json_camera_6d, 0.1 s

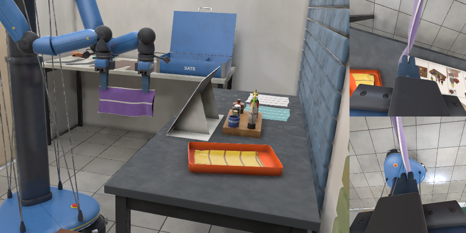R -308 -131 1625, -3 96 29, -17 28 -94, 2. L -124 -117 1596, -3 95 30, 17 -29 94, 2. Base. Camera 568, 4 -96 -29
{"right": {"position": [-0.308, -0.131, 1.625], "rotation": [0.985, 0.081, -0.156, -0.172, 0.283, -0.944], "gripper": 0.002}, "left": {"position": [-0.124, -0.117, 1.596], "rotation": [-0.985, -0.083, 0.153, 0.171, -0.287, 0.943], "gripper": 0.002}, "base": [0.000, 0.000, 0.000]}

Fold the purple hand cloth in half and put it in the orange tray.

{"right": {"position": [-0.306, -0.131, 1.626], "rotation": [0.985, 0.082, -0.155, -0.172, 0.281, -0.944], "gripper": 0.001}, "left": {"position": [-0.123, -0.116, 1.597], "rotation": [-0.985, -0.084, 0.152, 0.170, -0.286, 0.943], "gripper": 0.001}, "base": [0.023, -0.033, 0.008]}
